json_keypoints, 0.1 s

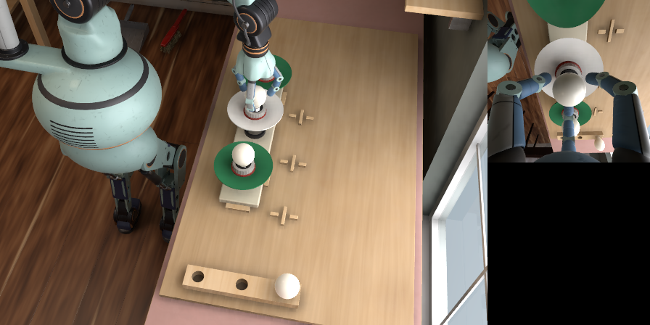R -78 -431 170, 0 0 -100, -50 -87 0, 61, tips 0 -39 147, 33 19 147, -33 19 147. Base. Camera -1001 -625 1187, 57 14 -81, 23 -97 -1
{"arm": {"points": [-78.3, -430.3, 289.8, -58.2, -395.5, 169.7, -98.5, -466.0, 170.0], "thumb": [0.0, -38.9, 146.6], "index": [33.2, 19.3, 146.7], "middle": [-33.5, 19.0, 146.7]}, "base": [0.0, 0.0, 0.000]}

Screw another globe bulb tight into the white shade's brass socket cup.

{"arm": {"points": [-78.7, -430.4, 289.7, -78.4, -390.4, 169.5, -78.7, -471.3, 169.8], "thumb": [0.0, -38.9, 146.7], "index": [33.3, 19.4, 146.8], "middle": [-33.4, 18.9, 146.7]}}
